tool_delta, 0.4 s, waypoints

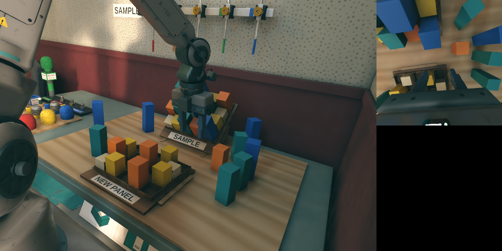R 29 269 617, 7 99 9, 80 0 -59, 54. Base. Camera 408, 3 38 92, 100 -7 0

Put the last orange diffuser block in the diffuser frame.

R555574531499505502500 B500500500
